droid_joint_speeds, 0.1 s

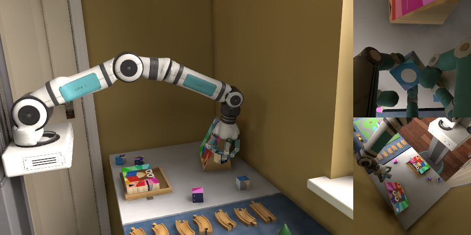R joints 4 63 53 10 71 59, 744 -6 110, -12 18 -98, 38 -90 -21, 37, tips 0 -32 146, 26 -8 108, 14 19 147, -13 19 147, -25 -8 108. Torso joints 632. Base. Camera 258 -1185 631, 24 93 -27, 96 -26 -6

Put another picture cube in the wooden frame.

[-0.19, -0.42, 0.84, -0.23, 0.07, -1.00, 0.86, 0.000, 0.000, 0.000, 0.000, 0.000, 0.000, 0.000, 0.000, 0.000, 0.000, 0.000, 0.000, 0.000, 0.000, 0.000, 0.000, 0.000, 0.000, 0.00]
